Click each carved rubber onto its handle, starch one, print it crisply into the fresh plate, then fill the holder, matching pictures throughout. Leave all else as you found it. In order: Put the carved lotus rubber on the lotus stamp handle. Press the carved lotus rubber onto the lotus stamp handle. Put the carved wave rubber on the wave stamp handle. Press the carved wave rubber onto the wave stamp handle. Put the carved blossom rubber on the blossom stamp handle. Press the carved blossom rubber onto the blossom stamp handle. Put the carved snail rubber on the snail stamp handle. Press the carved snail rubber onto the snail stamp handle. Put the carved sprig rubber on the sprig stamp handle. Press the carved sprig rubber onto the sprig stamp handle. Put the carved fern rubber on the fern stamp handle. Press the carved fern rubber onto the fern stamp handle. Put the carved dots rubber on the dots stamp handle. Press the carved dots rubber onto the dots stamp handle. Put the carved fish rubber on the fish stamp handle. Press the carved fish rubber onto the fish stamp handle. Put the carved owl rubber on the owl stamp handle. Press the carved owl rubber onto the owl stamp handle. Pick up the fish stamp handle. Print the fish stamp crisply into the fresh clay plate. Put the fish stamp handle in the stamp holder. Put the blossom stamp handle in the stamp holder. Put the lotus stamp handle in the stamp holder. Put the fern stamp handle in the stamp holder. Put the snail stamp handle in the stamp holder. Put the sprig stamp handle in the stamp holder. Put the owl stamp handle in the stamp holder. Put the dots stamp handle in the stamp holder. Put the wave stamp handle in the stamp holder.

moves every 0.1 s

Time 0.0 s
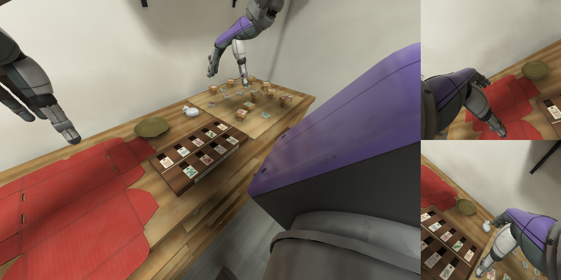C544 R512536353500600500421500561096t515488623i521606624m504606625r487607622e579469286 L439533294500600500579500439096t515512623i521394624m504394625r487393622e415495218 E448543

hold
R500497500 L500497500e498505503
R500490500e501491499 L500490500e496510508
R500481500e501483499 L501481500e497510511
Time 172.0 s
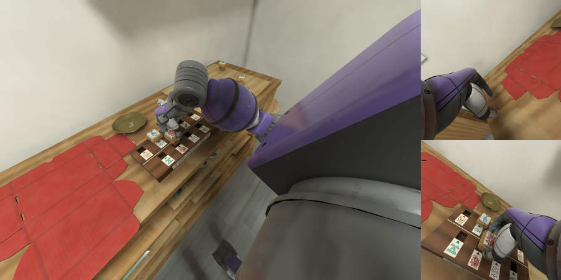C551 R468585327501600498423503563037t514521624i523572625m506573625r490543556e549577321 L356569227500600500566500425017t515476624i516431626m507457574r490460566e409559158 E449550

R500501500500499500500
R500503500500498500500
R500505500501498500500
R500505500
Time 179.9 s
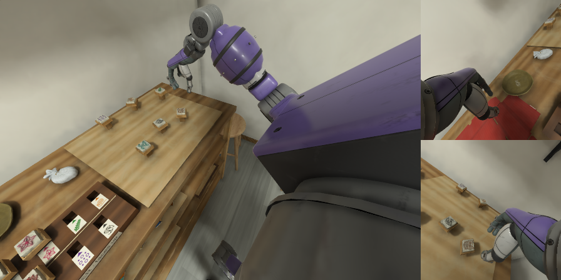C551 R473569371500600500413500549046t515516624i523577625m506577625r490540566e549561332 L356569227500600500566500425017t515476624i516431626m507457574r490460566e409559159 E449550

B507481494
B508478493
B510474492
B511471491
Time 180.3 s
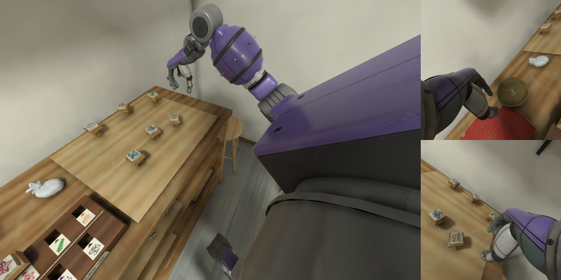C551 R473569371500600500413500549046t515516624i523577625m506577625r490540566e549561332 L356569227500600500566500425017t515476624i516431626m507457574r490460566e409559159 E449550

B512468490
B512466489
B513464488
B514462487
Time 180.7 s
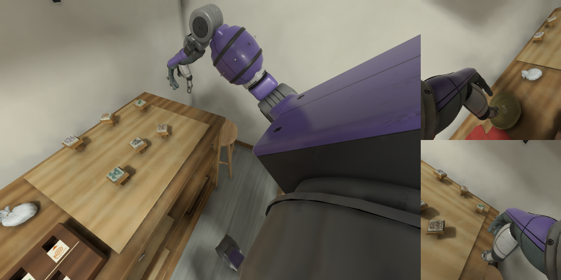C551 R473569371500600500413500549046t515516624i523577625m506577625r490540566e549561332 L356569227500600500566500425017t515476624i516431626m507457574r490460566e409559159 E449550

B514461487
B514459487
B515459487
B515459487
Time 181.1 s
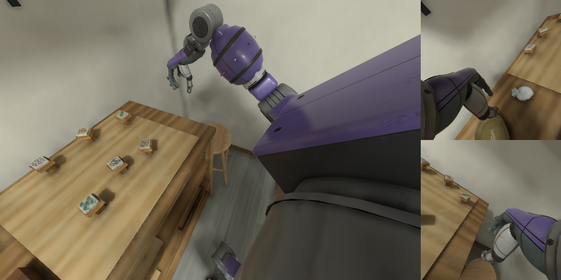C551 R473569371500600500413500549046t515516624i523577625m506577625r490540566e551561334 L356569227500600500566500425017t515476624i516431626m507457574r490460566e410559161 E449550

B515460487
B514461488
B513463488
B513464489
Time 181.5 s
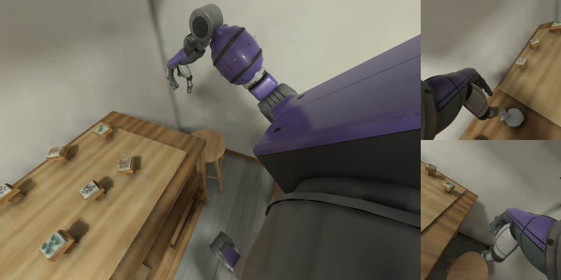C551 R473569371500600500413500549046t515516624i523577625m506577625r490540566e549561332 L356569227500600500566500425017t515476624i516431626m507457574r490460566e409559158 E449550

B512467489
B511470490
B510473491
B509476493
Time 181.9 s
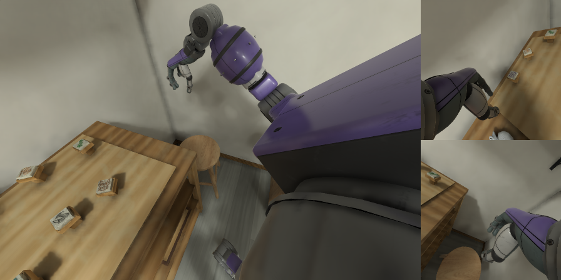C551 R473569371500600500413500549046t515516624i523577625m506577625r490540566e549561332 L356569227500600500566500425017t515476624i516431626m507457574r490460566e409559158 E449550

B507480494
B506484495
B505488496
B503492497
